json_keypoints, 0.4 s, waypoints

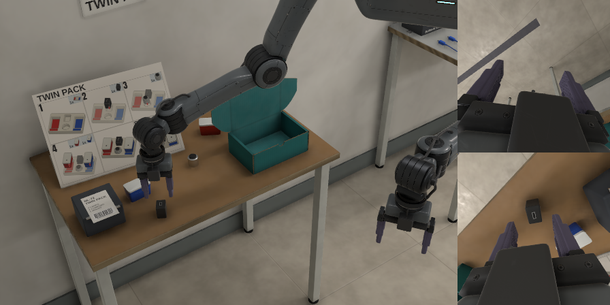R 348 -605 91, 0 0 -100, 40 -92 0, 58. L 385 73 162, 0 0 -100, 0 -100 0, 94. Base. Camera 1417 94 1203, -72 -32 -62, -37 93 -5
{"right": {"points": [348.0, -605.4, 210.5, 332.2, -569.5, 90.5, 363.9, -641.4, 90.5]}, "left": {"points": [385.2, 73.1, 281.6, 385.2, 16.2, 161.6, 385.2, 130.2, 161.6]}, "base": [0.0, 0.0, 0.000]}

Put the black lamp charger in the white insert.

{"right": {"points": [348.3, -605.8, 155.0, 332.0, -570.0, 35.0, 364.6, -641.4, 35.0]}, "left": {"points": [385.2, 73.0, 281.6, 385.2, 16.0, 161.6, 385.2, 130.0, 161.6]}, "base": [0.0, -0.1, 0.000]}
